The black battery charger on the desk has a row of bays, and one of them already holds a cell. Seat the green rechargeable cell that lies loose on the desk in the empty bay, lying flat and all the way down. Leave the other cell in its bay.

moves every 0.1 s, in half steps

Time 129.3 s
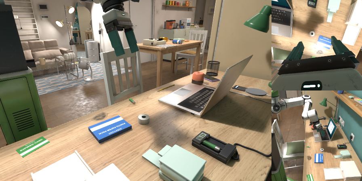C523 R496520387530593479458494410094e530454467

hold
hold
R499504502502502501500
R495508506503506502500
R493514509505508506500
R487520513507512511500
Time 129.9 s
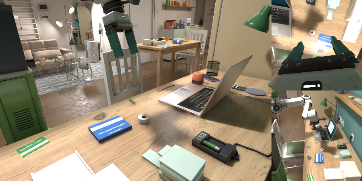C523 R495522389526595481454495411094e531455467

R483528515509516512500e506504512
R480532520509518515500e503504515
R474534523511522519500e507508518
R471538528511524521500e507510521
R467538530509528525500e506512522
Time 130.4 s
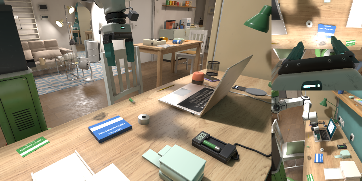C523 R489530394510598486441495420094e531457472

R460540532508530529500e505516526
R456538534506530532500e506516532
R453536534501530534500e504518534
R449532534497532536500e505516536
R444528533493532538500e503518535
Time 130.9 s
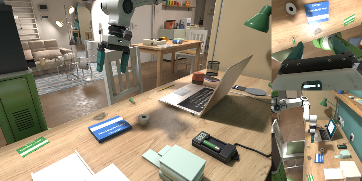C523 R476541403476596490423475441094e533461479

R442522529489530540500e503520538
R442516526484528541500e502520540
R443510522477524540500e501520544
R447504517471520541500e499524544
R451498510465516539500e497524546
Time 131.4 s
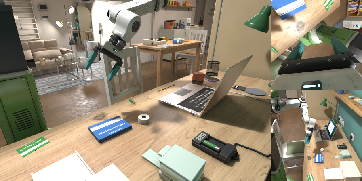C523 R462544409441579482428439467094e533466490

R460492502460510535500e496524548
R467490497456504531500e495524549
R476486492454498527500e493524548
R485484486451492520500e492524549
R498486483452484513500e489526547
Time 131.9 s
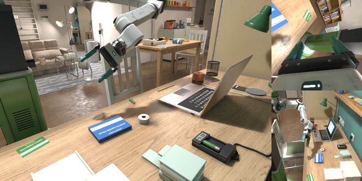C523 R455541407426550455446416497094e532472502

R511490483452478506500e488524549
R522494482454474500500e486526547
R532498484459470494500e483528548
R543504487464466487500e483526545
R549512492468462483500e481526544
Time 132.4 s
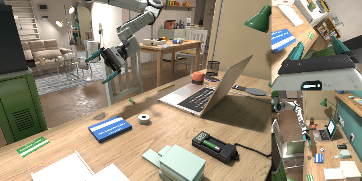C523 R463541403444530423440421513094e528479514

R554520499476462476500e481524541
R556526506484462472500e481522541
R560532514490462470500e479520540
R560538521496464466500e480520535
R555542530503466467500e480518533
